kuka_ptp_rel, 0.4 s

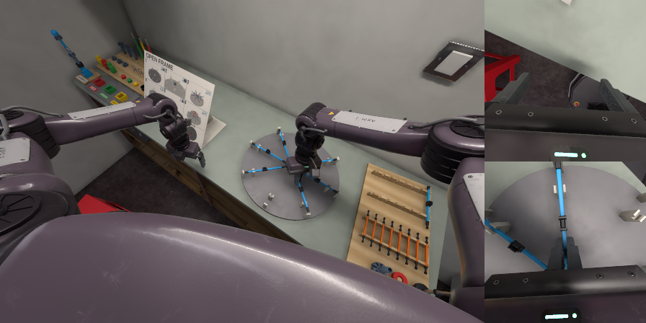R joints 83 14 -117 72 -74 11 124, 460 -114 834, -23 -11 -97, -41 91 -1, 5. L joints 58 62 -82 93 -70 -15 118, 436 333 828, 0 0 -100, 0 -100 0, 110. Torso joints 790. Base. Camera 121 20 1485, 49 13 -86, 26 -96 0

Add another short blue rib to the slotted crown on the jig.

R: PTP_REL {A1 -0.25, A2 0.31, A3 -0.08, A4 0.19, A5 0.52, A6 -0.33, A7 -0.29}
R: GRIP(0.0)
